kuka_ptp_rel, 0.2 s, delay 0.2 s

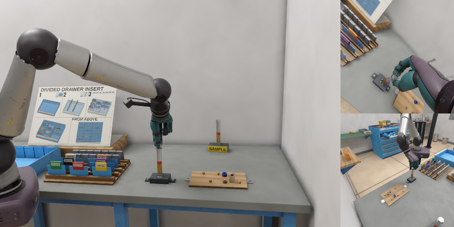R joints 38 36 42 87 14 55 -81, 566 34 145, 0 -1 -100, 34 94 -1, 12, tips 15 34 124, 24 60 124, 6 63 125, -10 40 65, -21 39 59. Torso joints 650. Base. Camera 247 -913 473, 36 91 -21, 93 -37 -4

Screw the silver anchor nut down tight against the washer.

PTP_REL {A1 -11.59, A2 -4.72, A3 -11.23, A4 3.93, A5 -6.11, A6 -7.73, A7 22.66}
GRIP(0.0)
SET_thumb({thumb_x 0.3, thumb_y 0.2, thumb_z -0.1})
SET_index({index_x 0.0, index_y -1.3, index_z -0.4})
SET_middle({middle_x 0.0, middle_y -1.6, middle_z -0.7})
SET_ring({ring_x 0.0, ring_y 0.0, ring_z -1.2})
